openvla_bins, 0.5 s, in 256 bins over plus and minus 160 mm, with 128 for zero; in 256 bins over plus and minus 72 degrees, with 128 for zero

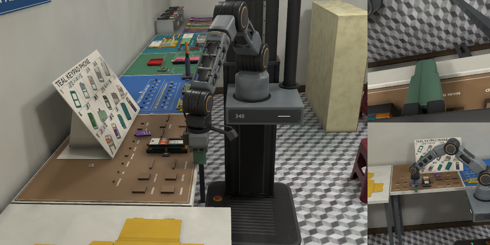R 50 114 1118, 5 91 40, -11 41 -91, 0. Base. Camera 580, -6 -91 -41

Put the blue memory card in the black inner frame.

130 116 122 128 128 128 54 128 128 128
